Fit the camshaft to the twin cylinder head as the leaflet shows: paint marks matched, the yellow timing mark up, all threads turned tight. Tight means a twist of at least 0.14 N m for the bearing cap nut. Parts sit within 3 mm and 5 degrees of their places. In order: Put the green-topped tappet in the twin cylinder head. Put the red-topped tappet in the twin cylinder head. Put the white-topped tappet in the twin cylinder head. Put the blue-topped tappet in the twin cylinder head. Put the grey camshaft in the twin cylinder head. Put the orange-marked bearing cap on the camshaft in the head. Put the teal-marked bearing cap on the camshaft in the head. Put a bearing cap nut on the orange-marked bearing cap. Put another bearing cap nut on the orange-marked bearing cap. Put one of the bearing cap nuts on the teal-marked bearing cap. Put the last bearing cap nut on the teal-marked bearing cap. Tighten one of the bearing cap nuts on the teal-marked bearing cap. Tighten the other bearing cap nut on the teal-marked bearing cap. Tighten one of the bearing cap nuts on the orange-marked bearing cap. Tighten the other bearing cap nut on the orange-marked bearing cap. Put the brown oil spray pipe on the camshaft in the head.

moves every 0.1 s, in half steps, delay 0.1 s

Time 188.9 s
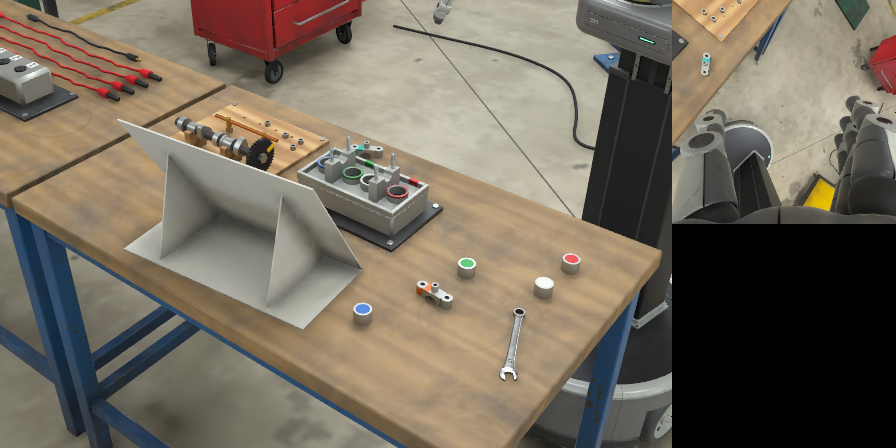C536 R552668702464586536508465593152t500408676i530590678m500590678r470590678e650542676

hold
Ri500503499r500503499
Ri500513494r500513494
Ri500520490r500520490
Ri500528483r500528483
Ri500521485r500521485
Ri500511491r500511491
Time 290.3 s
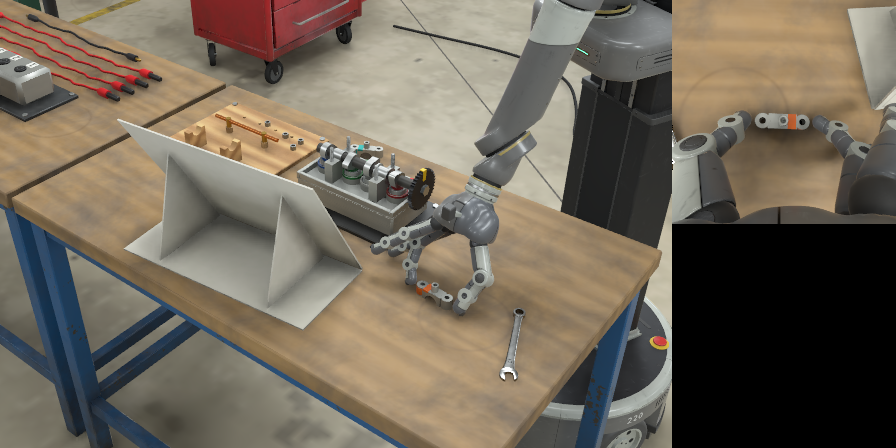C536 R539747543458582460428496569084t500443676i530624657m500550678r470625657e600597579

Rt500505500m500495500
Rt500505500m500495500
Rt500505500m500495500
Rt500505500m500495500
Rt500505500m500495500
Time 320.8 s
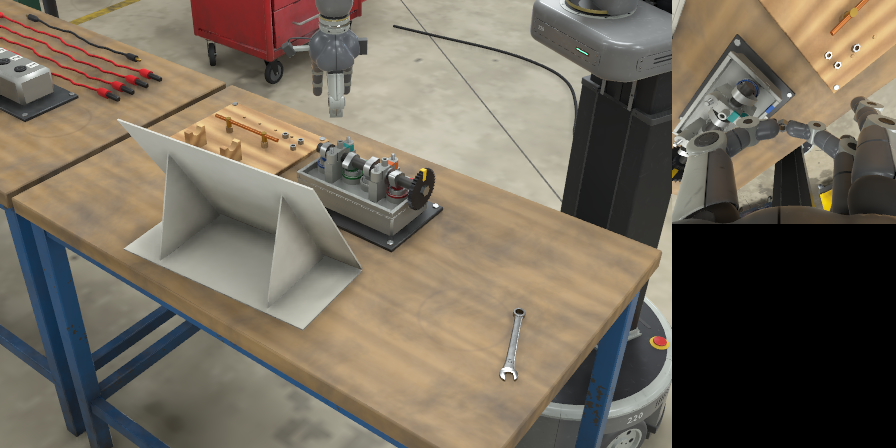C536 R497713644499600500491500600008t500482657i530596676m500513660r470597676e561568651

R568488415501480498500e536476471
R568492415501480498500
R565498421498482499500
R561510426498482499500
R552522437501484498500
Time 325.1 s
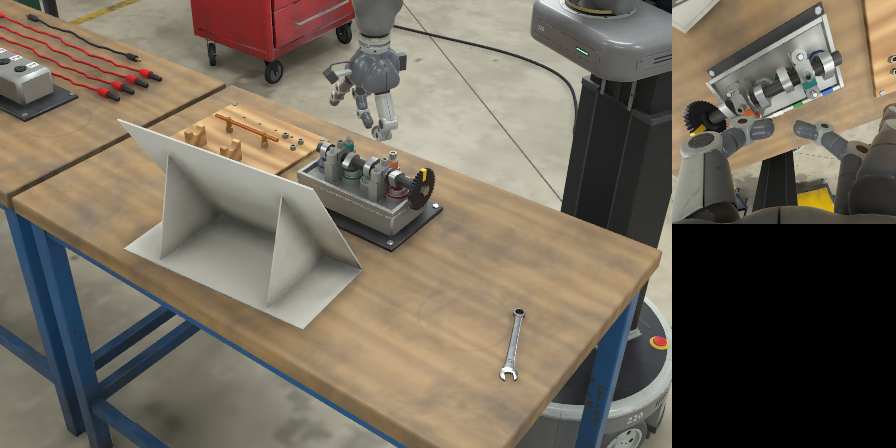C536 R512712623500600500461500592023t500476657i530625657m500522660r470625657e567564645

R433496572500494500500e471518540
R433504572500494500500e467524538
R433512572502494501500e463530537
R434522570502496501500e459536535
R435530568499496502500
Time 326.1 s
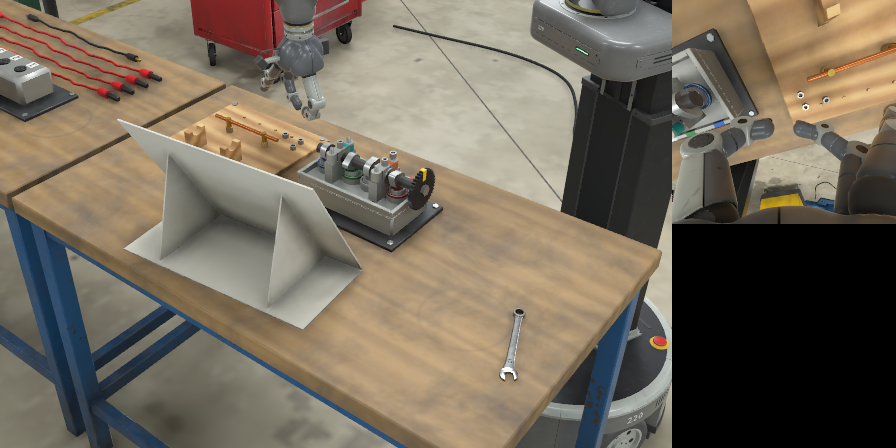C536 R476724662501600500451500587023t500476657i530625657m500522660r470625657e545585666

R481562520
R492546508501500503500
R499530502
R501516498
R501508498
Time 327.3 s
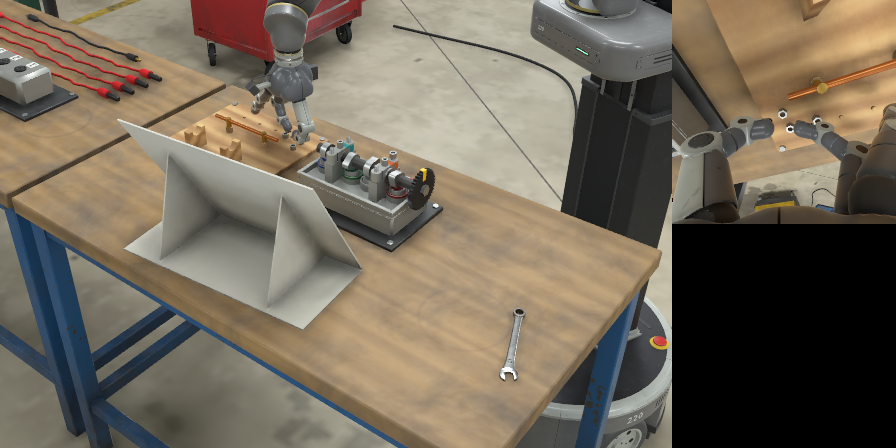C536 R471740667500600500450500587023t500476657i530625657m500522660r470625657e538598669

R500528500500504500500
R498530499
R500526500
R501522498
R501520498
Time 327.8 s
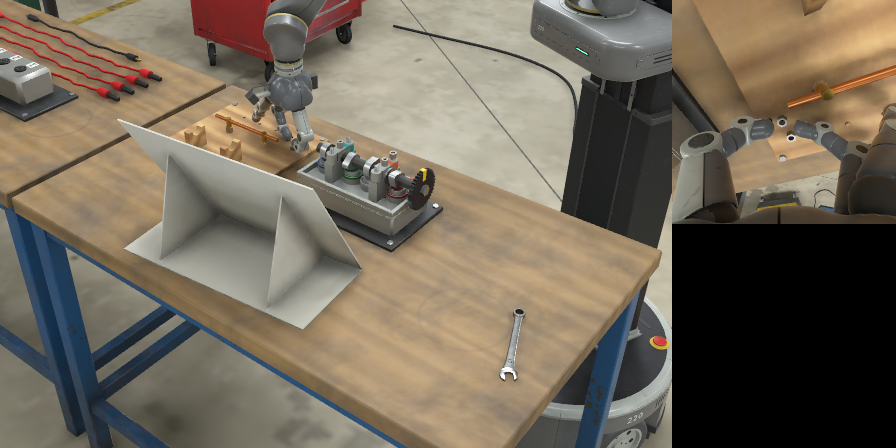C536 R471746667500600500452500588023t500476657i530625657m500522660r470625657e536603668

R500512500
hold
hold
Rt500504501m500496501
Rt500505500
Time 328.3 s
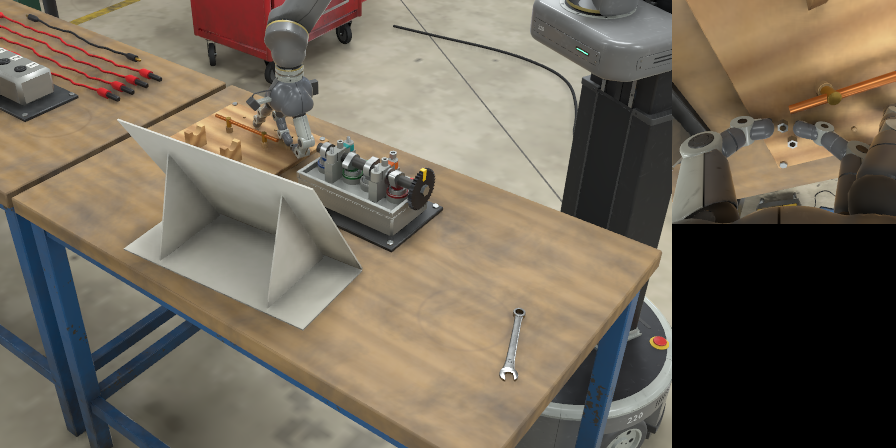C536 R471749667500600500452500588023t500476657i530625657m500522660r470625657e535605668

R500502500m500495500
Rt500504500m500495500
Rm500495500
Rt500503500m500495500
Rt500499500m500499500
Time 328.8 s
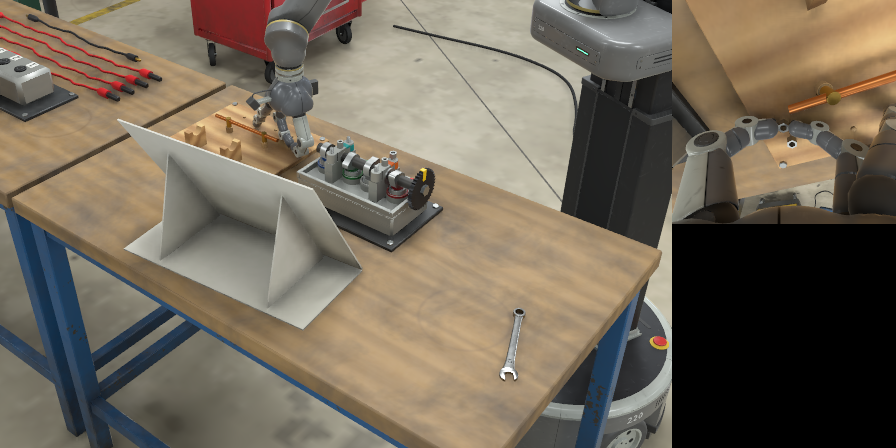C536 R471749667500600500452500588011t500481658i530625657m500515660r470625657e535605668

Rt500500499i500498502m500498498r500499501
Rt500502498i500493506m500495497r500495504
Rt500503498m500494497r500491508
Ri500492506
Rt500504499i500492506m500494498r500492506
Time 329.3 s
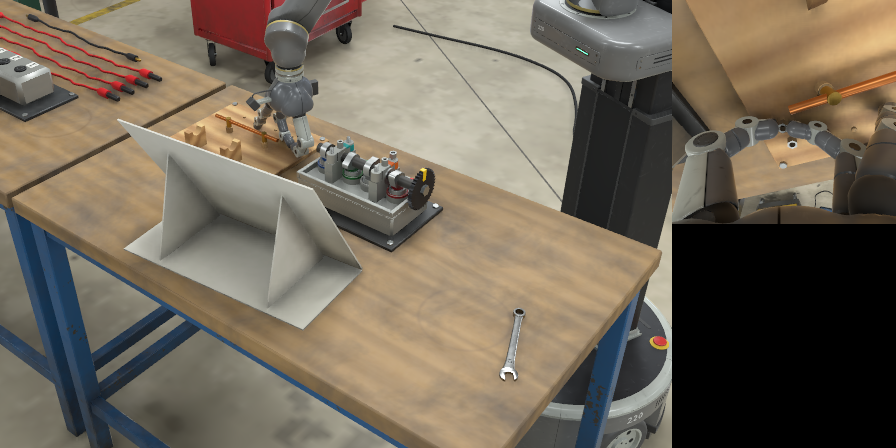C536 R471749667500600500452500588009t500481657i530621661m500513659r470621660e535605668

Ri500492506r500492506
Ri500492506r500492506
Rt500505498i500492506m500493497r500492506
R501502498i500492505
R503494497i500492505r500492506
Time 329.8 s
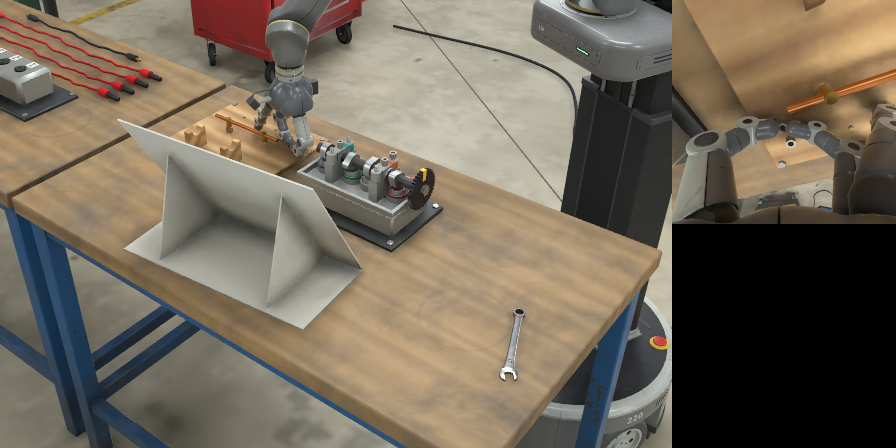C536 R471749668499600502452498588008t500482657i530615665m500513659r470616665e535604667

R504480495i500492505r500492505
R505454493i500492505r500495503
R508432490499496497500i500492505r500498501e523450507
R518418473499488497500i500492505r500495503
R530418454498482499500i500493504r500494503
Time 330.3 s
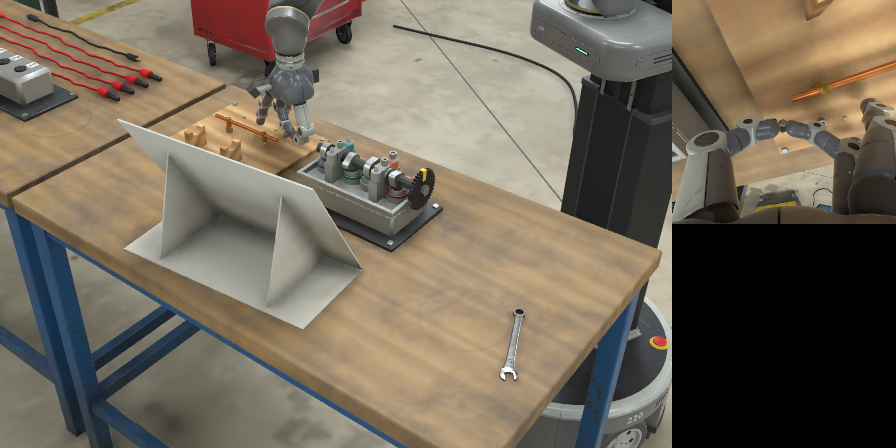C536 R472739666500600501451499587008t500482657i530604672m500513659r470607670e539597668

R539424436500476500500
R547432429501474498500r500496502
R548442425501472498500r500496502
R550452421501468498500
R554462416501466498500
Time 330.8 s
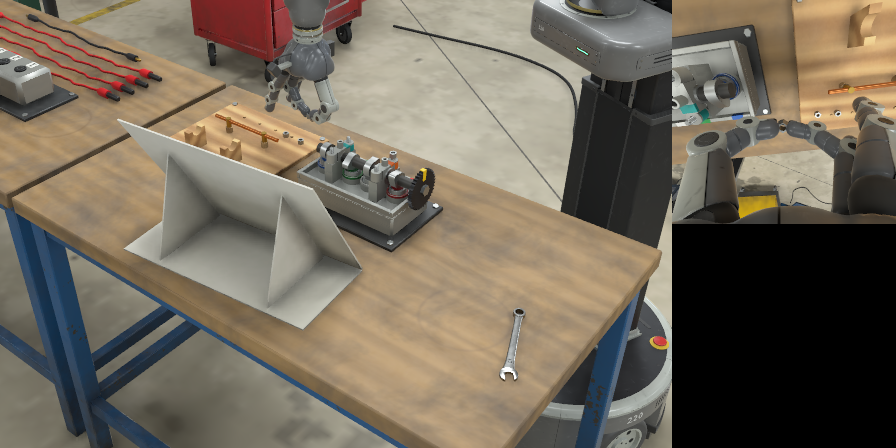C536 R483719649499600501432499574008t500482657i530598675m500513659r470600674e550578661

R558472413499466497500i500499500r500497501
R558482412499468497500
R556490411501466498500e520484472
R556496411501466498500i500498501r500499500
R559502410501466498500
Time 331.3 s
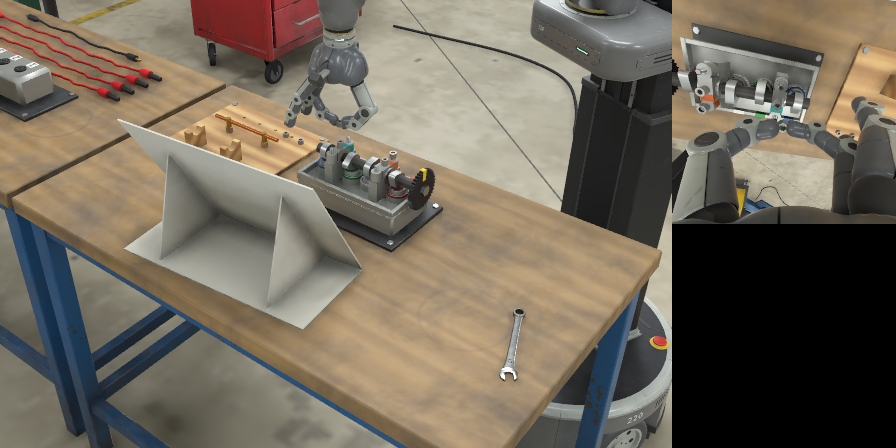C536 R499712625499600501412499547008t500482657i530596676m500513659r470595676e559569652

R556508411498466499500
R553512418498468499500
R536518444500478500500
R522522468500488500500
R510518487499494497500
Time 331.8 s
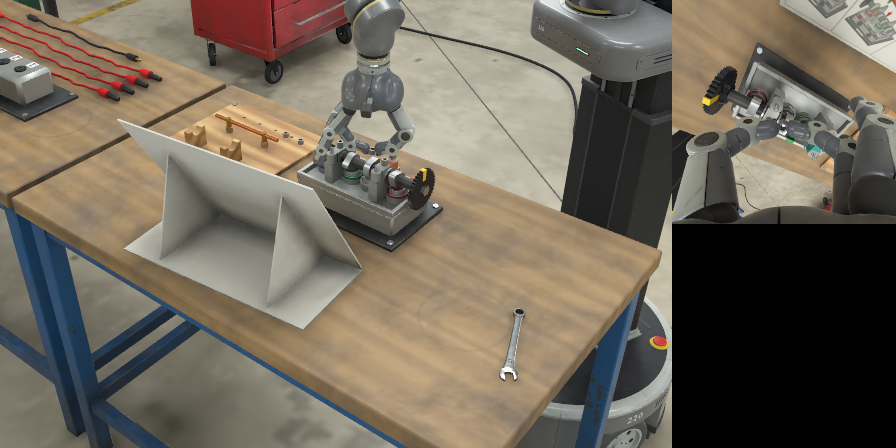C536 R513714602499600501402499520008t500482657i530595677m500513659r470595676e562569642

R504508495
R501502498
R501500498499500502500
R500500500
hold
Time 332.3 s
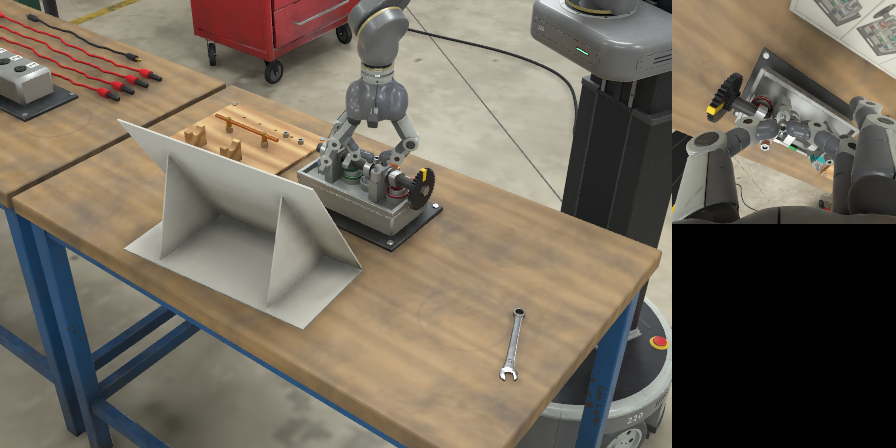C536 R515717600500600500401500517008t500482657i530595677m500513659r470595676e561570640

hold
R500504500
R498508499
R498512499
R500512500
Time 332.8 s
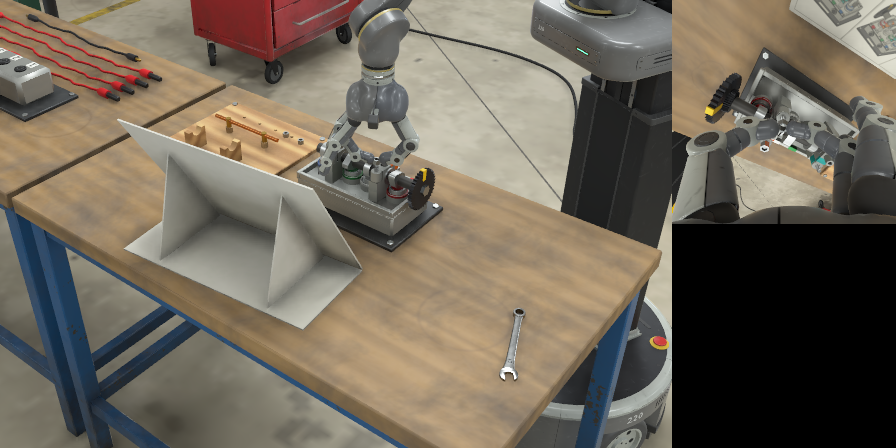C536 R514718600500600500401500517008t500482657i530595677m500513659r470595676e560571640

R500512500
R499512502t500504499m500495498
Rt500501499m500498499
Rt500499500m500501500
Rt500498500m500502500
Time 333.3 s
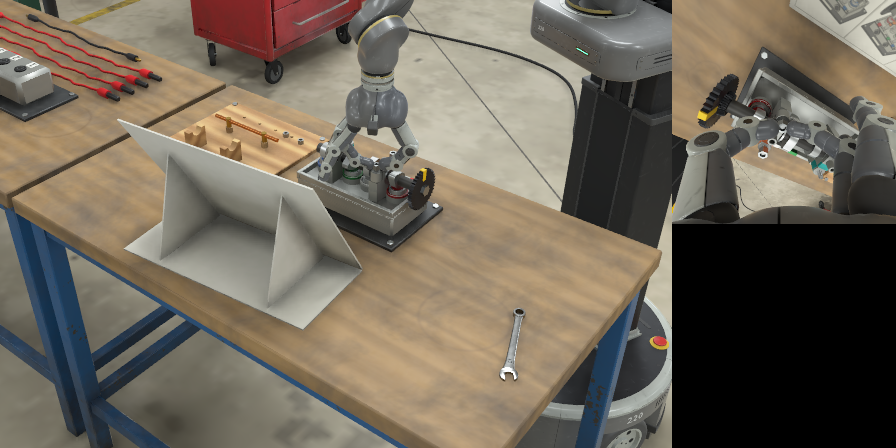C536 R514721600500600500401500517008t500482657i530595677m500513660r470595676e559572639

Rt500497500m500503500
Rt500496500m500504500
Rt500495500i500515492m500506500r500514493
Ri500522487r500517491
Rt500499500i500522486r500517490
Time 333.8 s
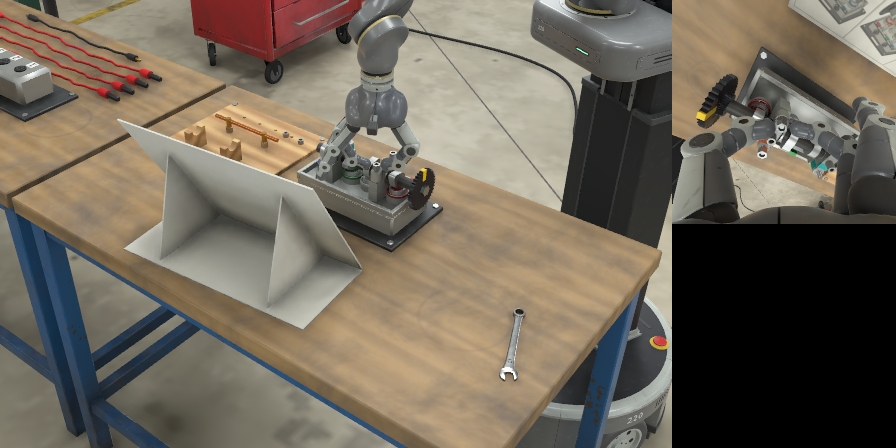C536 R514721600500600500401500517019t500476657i530602673m500519660r470602673e559572639

Rt500501500i500514489r500516489
Ri500510492r500513490
Rr500509492
Ri500504497r500505496
Ri500501499
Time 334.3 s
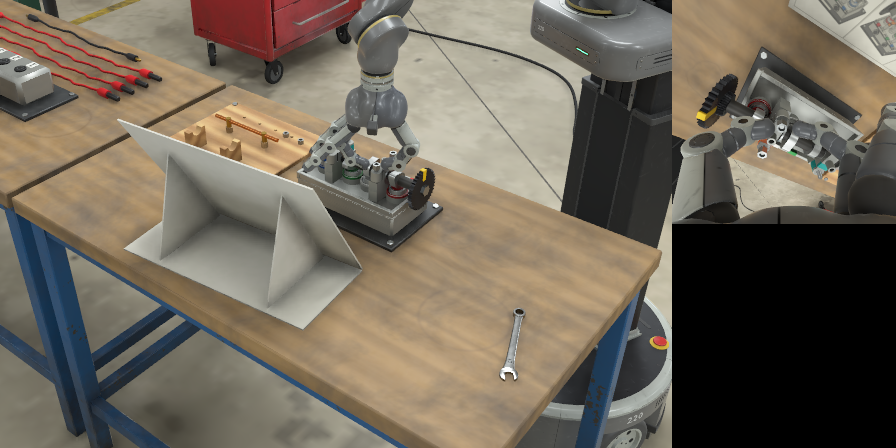C536 R514721600500600500401500517021t500477657i530624658m500521660r470622659e559572639

hold
R500496500
R499478502501498498500i500501499
R496460509501496498500t500499500m500501500
R485454531500486500500
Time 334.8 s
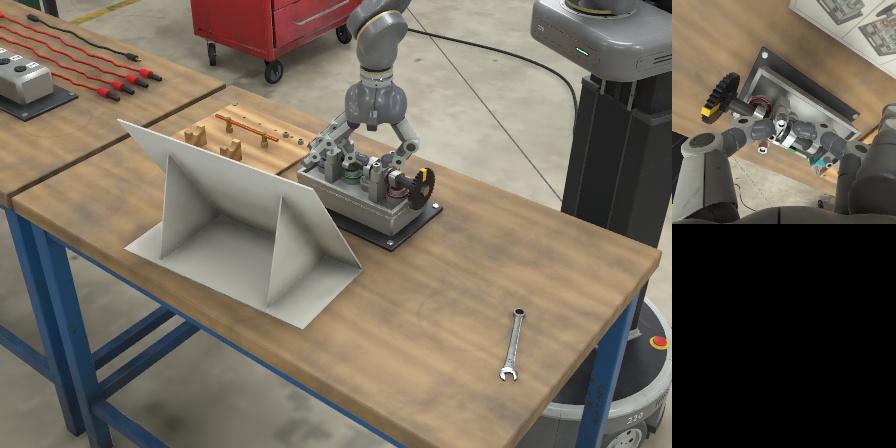C536 R514717601500600500401500516021t500477657i530624657m500521660r470625657e560571640

R471460553500474500500
R464478567500468500500
R460494570500466500500e484504558
R463504569501466498500
R462508571501466498500
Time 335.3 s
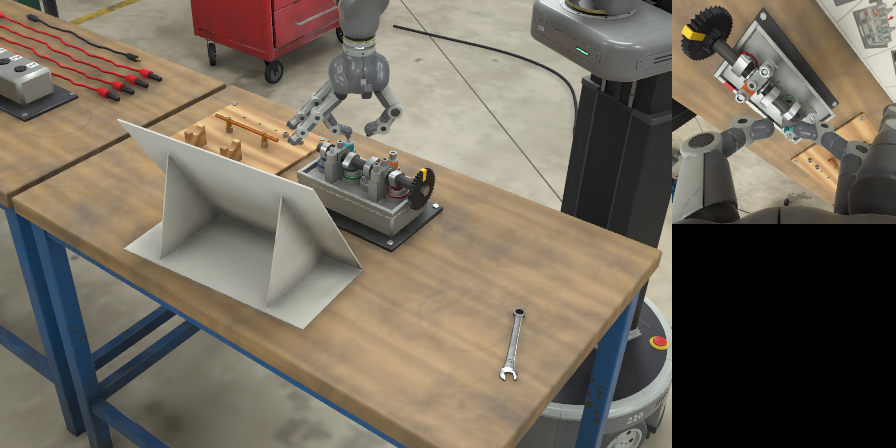C536 R505711617500600500401500488023t500476657i530625657m500522660r470624657e561568653

R462512571500464500500
R463516569500466500500
R460522570500466500500
R460526570500466500500
R462530571500466500500
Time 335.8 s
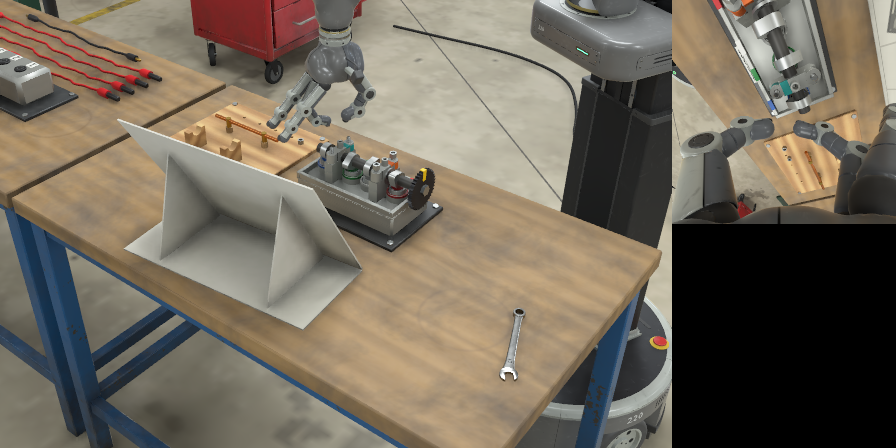C536 R495715637501600500411501455023t500476657i530625657m500522660r470624657e555573666

R465532570499466502500
R463536569501466503500
R463540569502466501500
R463544569500466500500
R462546571499466502500
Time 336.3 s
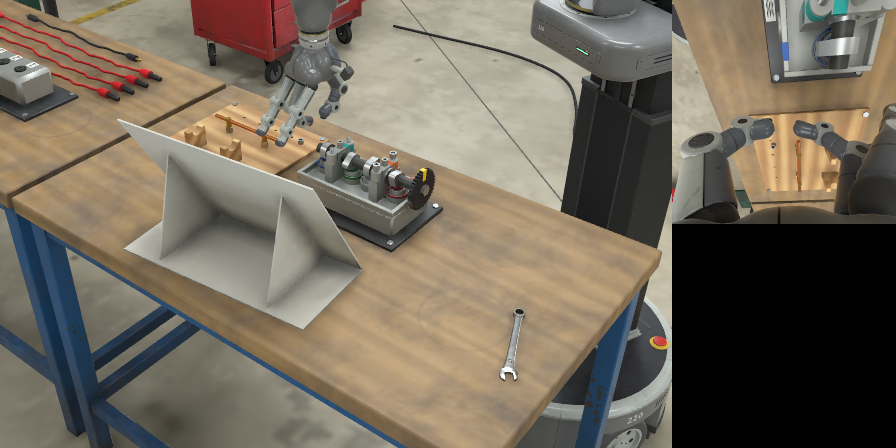C536 R484726656501600500431501428023t500476657i530625657m500522660r470624657e548583679

R463546569499466502500e481554551
R465546563502468501500e483556545
R477544545502478501500e485546526
R488536523501490503500
R494520508501496503500
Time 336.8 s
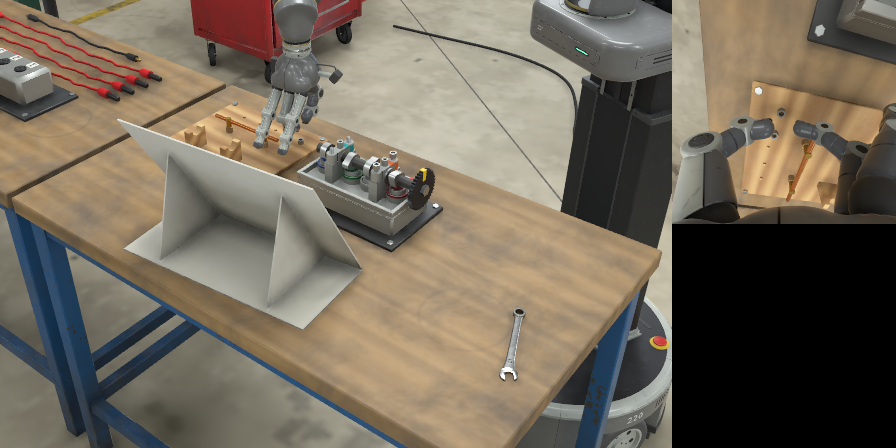C536 R475738672501600500453500412023t500476657i530625657m500522660r470624657e543599691

R498508504
hold
R500500500
hold
hold
R501514498500498500500
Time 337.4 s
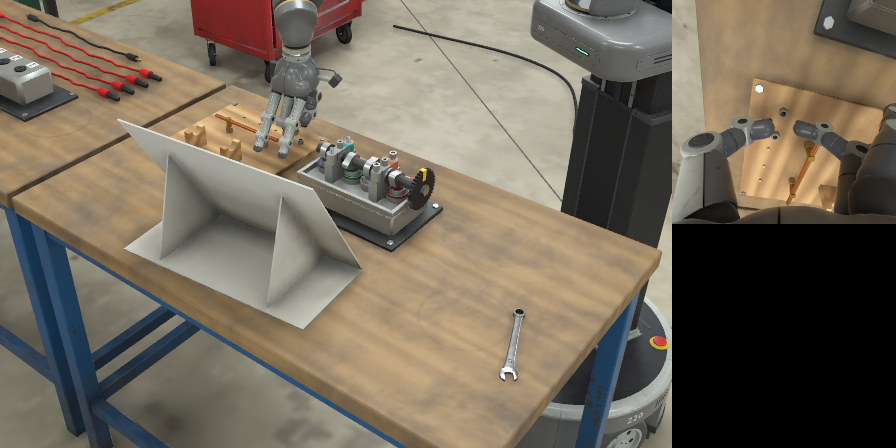C536 R475740673500600500454500411023t500476657i530625657m500522660r470624657e542601692

R502528496498498499500
R501532498
R500526500
R501522498
R501520498
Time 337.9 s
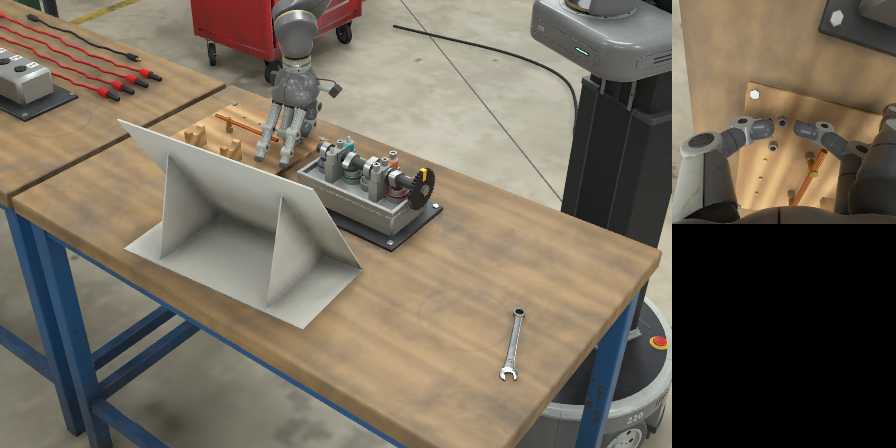C536 R475747672500600500454500411023t500476657i530625657m500522660r470624657e540605692

R499512502
R499504502
Rt500504501m500496501
Rt500505501
Rm500496500
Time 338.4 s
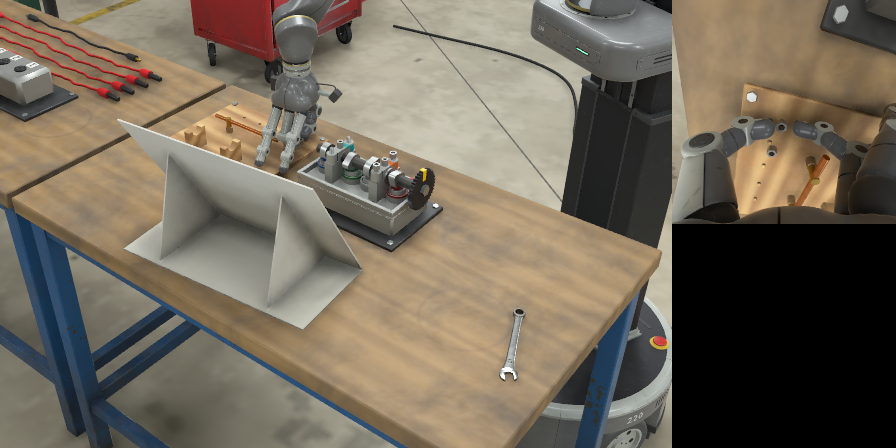C536 R475749672500600500454500411020t500477658i530625657m500520660r470624657e539607692

Rt500504500m500495500
Rt500503500m500495500
Rt500503500m500495500
Rt500499500m500499500
Rt500500499i500498502m500498498r500499501
Rt500502498i500493506m500495497r500496504
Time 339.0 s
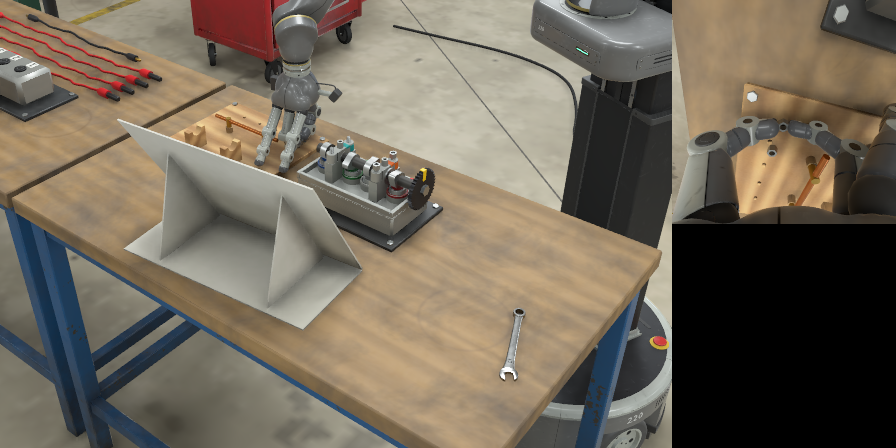C536 R475749673500600500454500411010t500481658i530625657m500515660r470624657e539607692

Rt500503498m500493497r500491507
Ri500492506m500494497r500491507
Rt500504499i500492506m500494498r500492506
Ri500492506r500492506
Ri500492505
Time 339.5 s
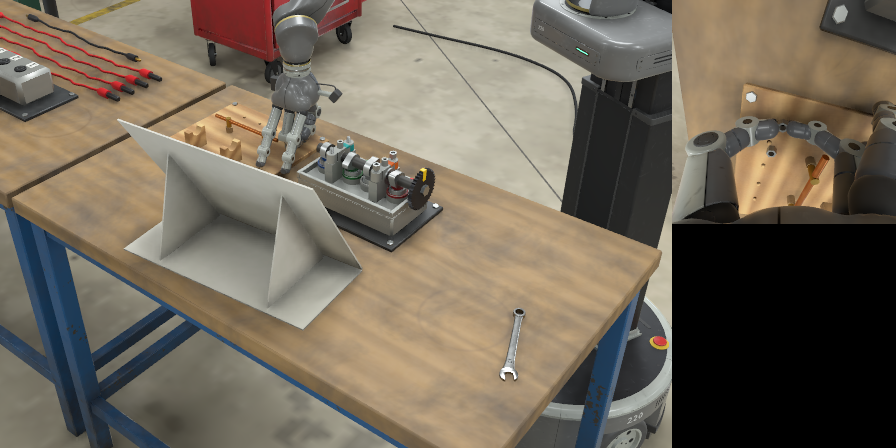C536 R475749672500600499454499411008t500481657i530615665m500513659r470619662e539607692

Rt500505498i500492505m500493497r500492506
R502500501i500492505
R502488501i500492505r500492506
R503470499503502499500i500492504r500492506
R504446486503510499500r500492505
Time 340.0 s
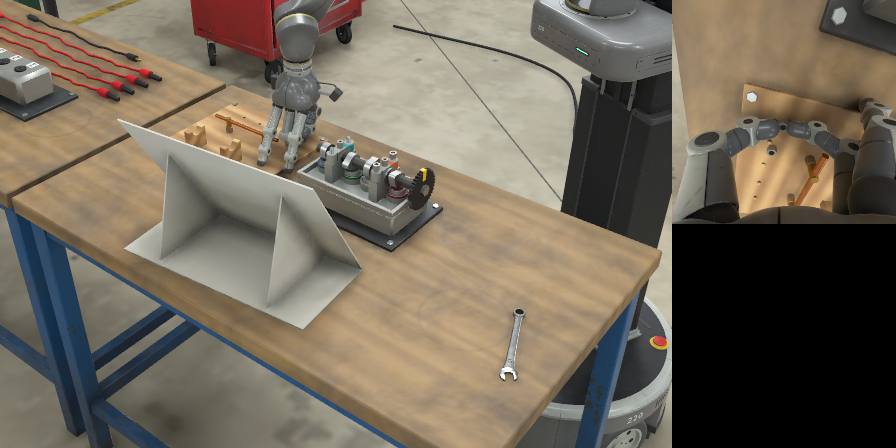C536 R475748672500600499454499411008t500482657i530603673m500513659r470614666e540606692

R509428469501518498500r500493504
R514426456500528500500i500496501r500494503
R517436449500534500500r500494503
R519446445501534498500i500498501r500494503
R519454445499536497500r500494503
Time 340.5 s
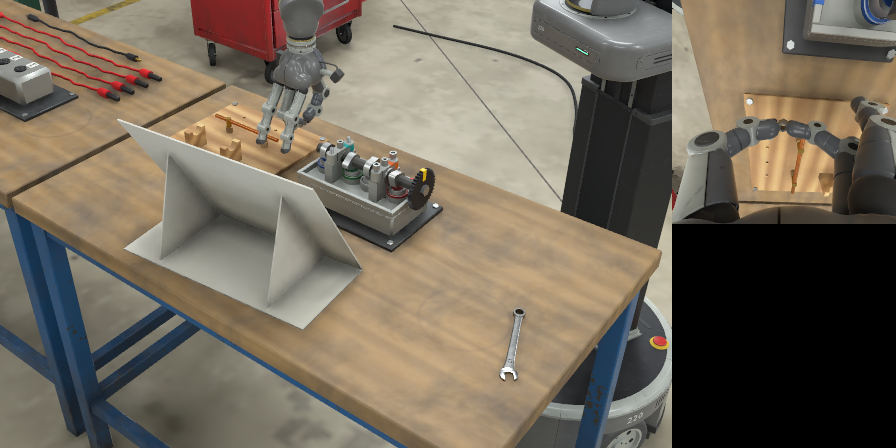C536 R478730663499600500437499422008t500482657i530595676m500513659r470603673e545591685

R518460447499536497500r500495502e515468469
R518464447500536500500e513470469
R519468445500536500500r500497501
R517472442499534497500
R519478445499534497500
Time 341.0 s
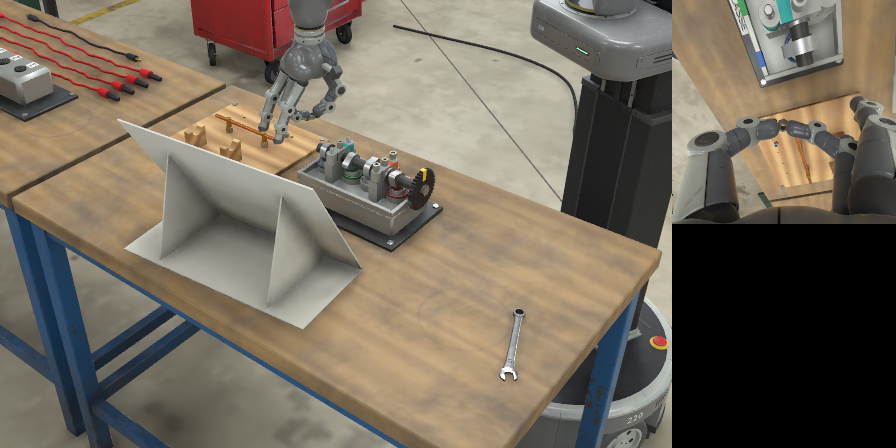C536 R483719648499600500414499449008t500482657i530595676m500513659r470596676e549581675

R518482447500536500500
R516484446500536500500
R519488445500534500500
R519492445500534500500
R519496445500536500500
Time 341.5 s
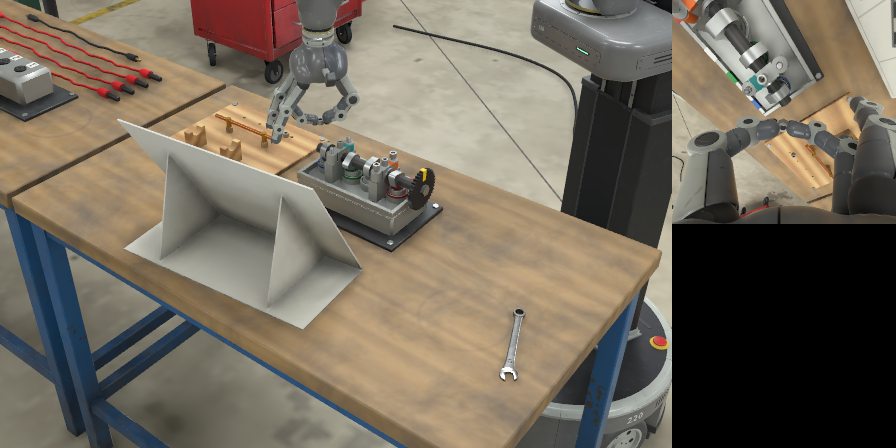C536 R488714633500600500402500482008t500482657i530595676m500513659r470595676e552576663

R518498447500536500500
R517502449498532499500
R511510463500522500500
R507518479500514500500
R503516488
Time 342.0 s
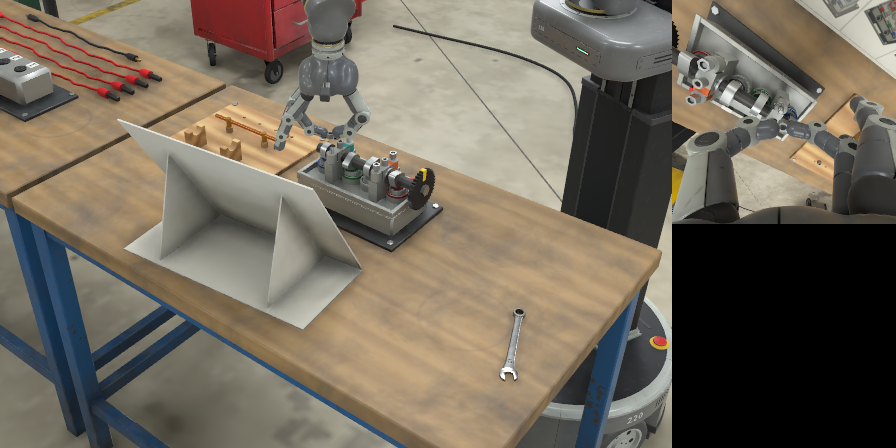C536 R493715619500600500401500513008t500482657i530595676m500513659r470595676e553575652

R502508496500502500500
hold
hold
hold
R500504500500502500500
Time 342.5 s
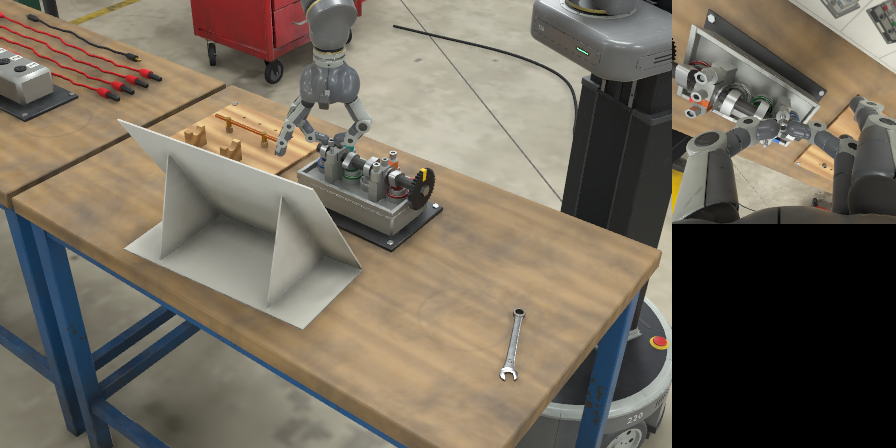C536 R493717617500600500401500516008t500482657i530595676m500513659r470595676e552576651

R502508501
R502512501
R502512501
R500510500
R500510500t500503499m500495498
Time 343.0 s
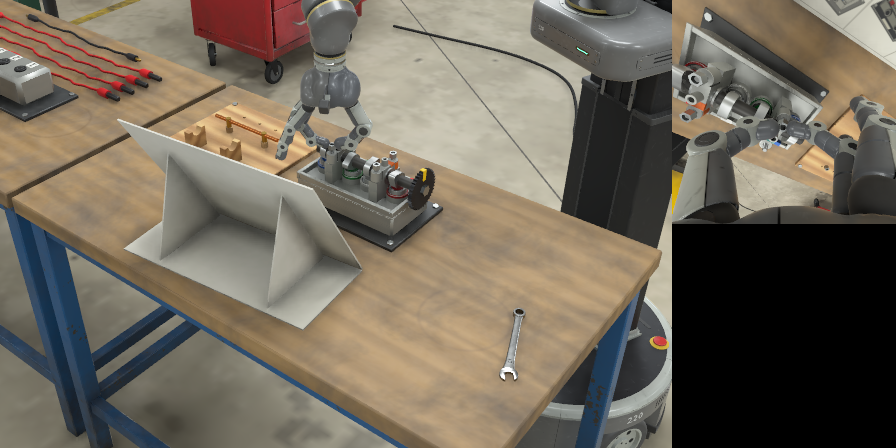C536 R493720618500600500401500517008t500482657i530595676m500513659r470595676e552577650

Rt500501499m500498499
Rt500499500m500501500
Rt500497500m500502499
R500502500t500496500m500503499
Rt500495500m500504499
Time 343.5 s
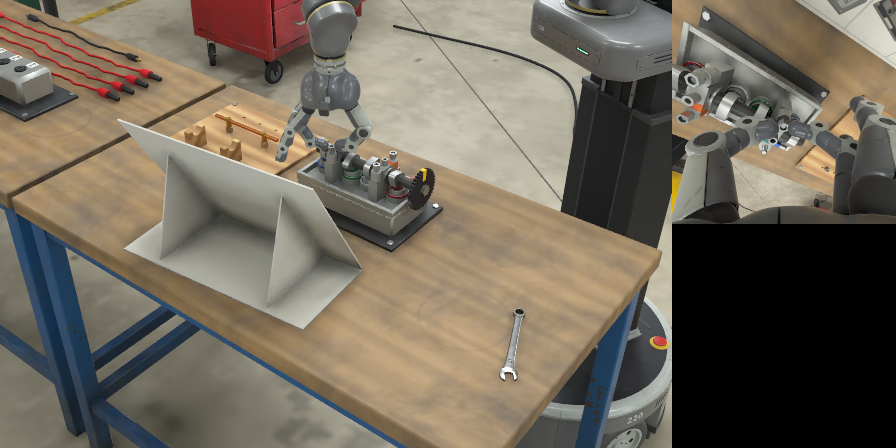C536 R493721618500600500401500517012t500481657i530595676m500516660r470595676e551578650

Ri500515492m500505500r500514493
Ri500517491m500504501r500517491
Rt500499501i500520488r500517490
Rt500500501i500516489r500516489
Ri500512490r500513490
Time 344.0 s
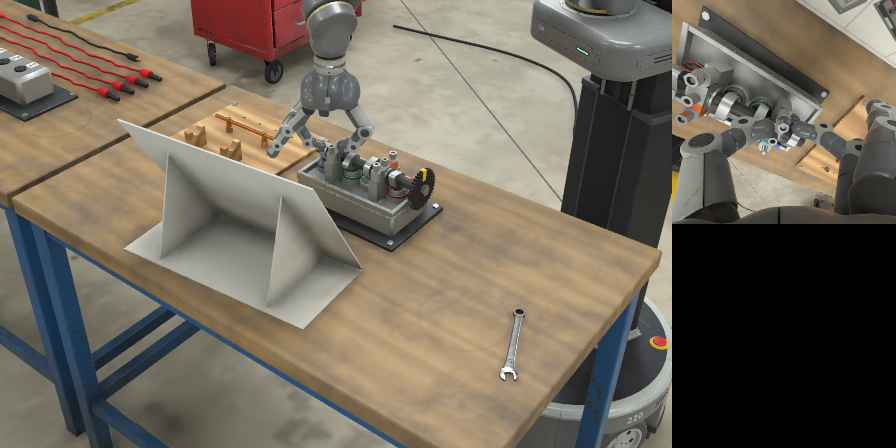C536 R493721618500600500401500517021t500476657i530614666m500521660r470612667e551578650

Ri500508493r500509492
Rr500505496
Ri500503497
hold
R500496500
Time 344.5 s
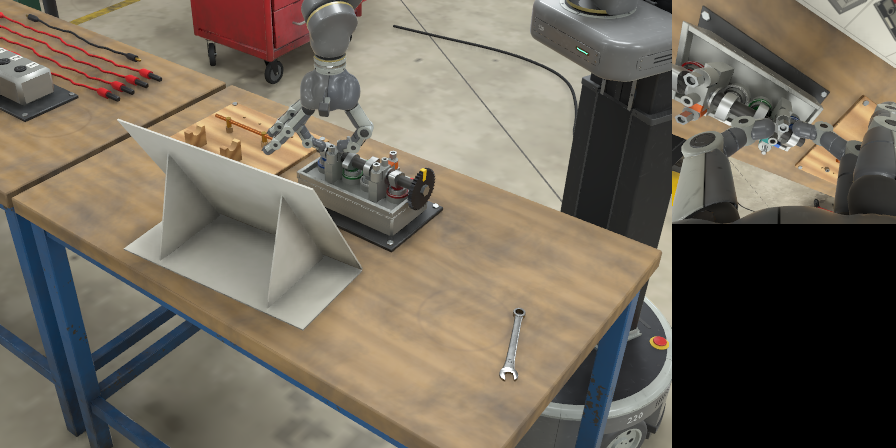C536 R493721618500600500401500517021t500477658i530620661m500521660r470625657e551578650

R499478502500502500500i500503497
R497460507500506500500t500499500i500503497m500501500
R490454524500516500500i500503497
R482460542498526499500i500503497e515482528
R478476554498532499500e505492530
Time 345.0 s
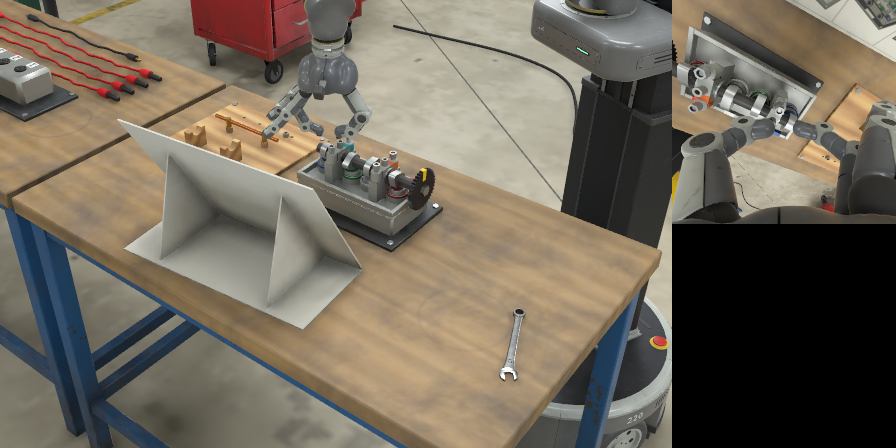C536 R492712621500600500403500526022t500476658i530617664m500521660r470624657e554574652

R476492557500534500500i500505496e500498522
R477500555500534500500
R478504554500534500500
R477508555500534500500i500505496
R476514557500534500500i500504496
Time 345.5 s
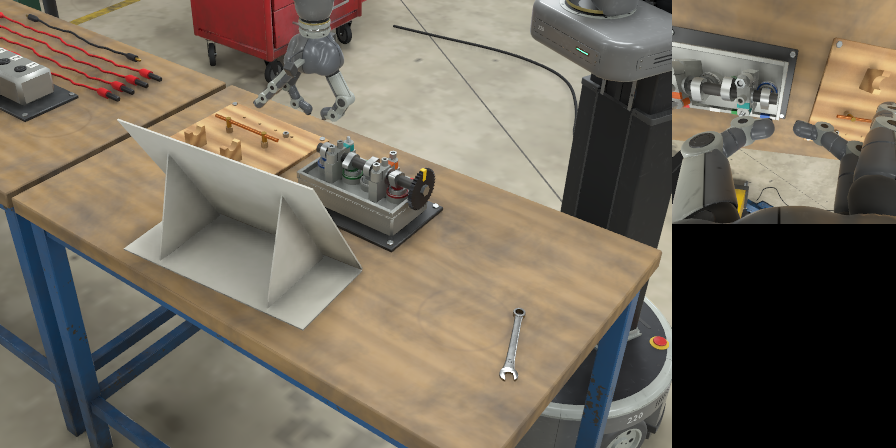C536 R485711637500600500417500556022t500476658i530621661m500522660r470625657e554574658

R477518555500534500500
R477520555502534501500i500504496
R477522555502534501500i500503497
R478526554500534500500
R475530555500534500500
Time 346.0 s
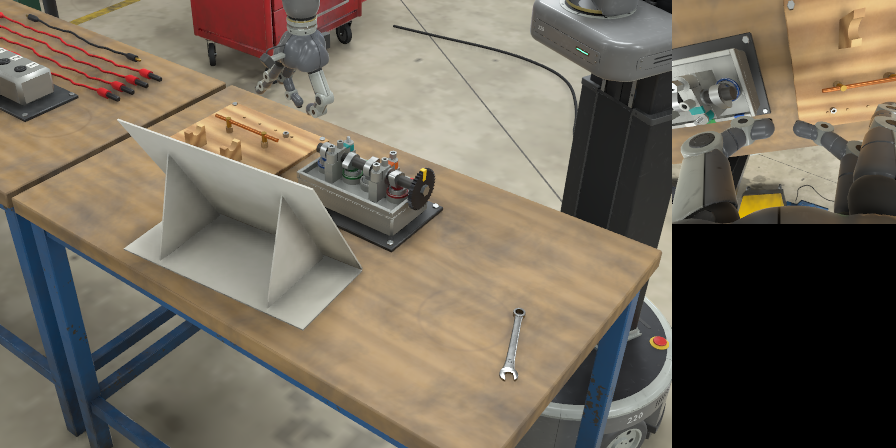C536 R479717653500600500441500580022t500476658i530620661m500522660r470624657e550578662

R477534555500534500500i500503497
R477536555499534502500
R477536555501534503500i500503497e479534524
R477538555502534501500i500503497e478538521
R477542555500534500500i500503497
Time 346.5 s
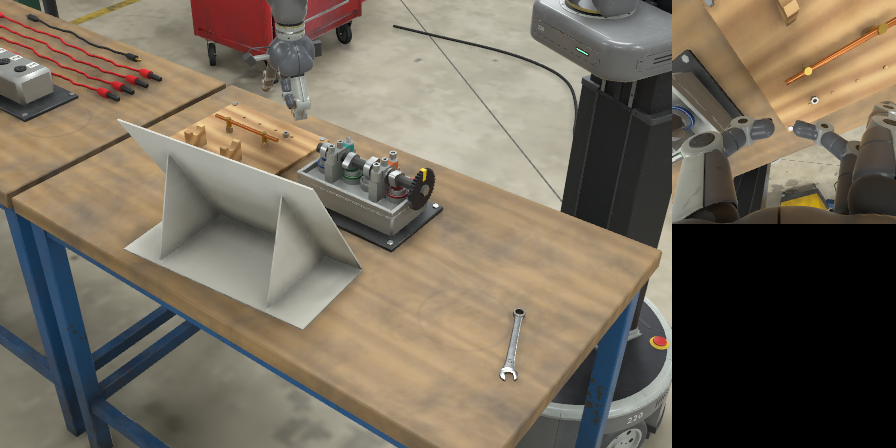C536 R472727668500600500471500596023t500476658i530618663m500522660r470624657e544588667

R478544554499532502500i500503497
R481544551501530503500
R485540535501522503500i500505496
R492532518502512501500
R497520507i500505496
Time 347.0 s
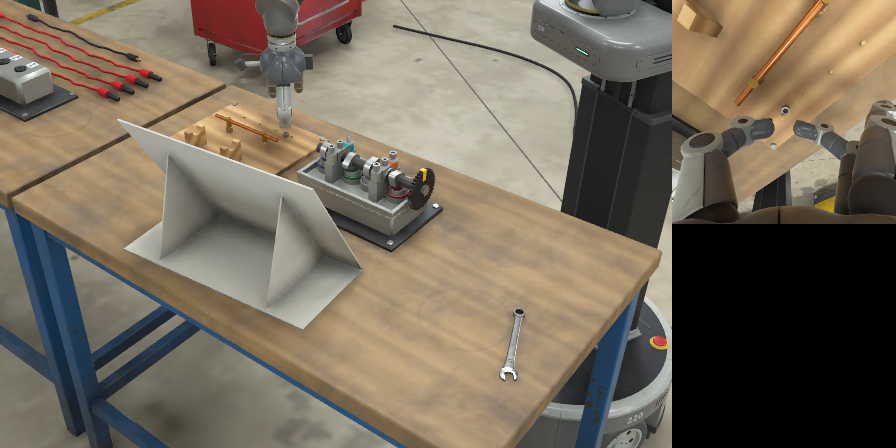C536 R467738681500600500497500600023t500476658i530617663m500522660r470624657e538600671

R499510502i500505496
R500502500499500502500i500504496
R500500500
Ri500504496
Ri500503497
